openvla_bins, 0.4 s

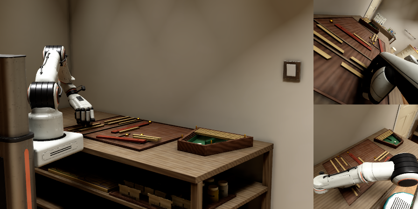R -409 128 2560, 1 98 18, 74 11 -67, 6, tips 24 47 154, 25 86 156, 9 62 105, -14 57 94, -30 55 85. Base. Camera 1414, 0 -98 -18

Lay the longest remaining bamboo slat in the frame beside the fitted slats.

128 129 128 128 128 128 0 128 132 128 129 125 127 128 128 128 128 128 128 128 128 128 128 128 128
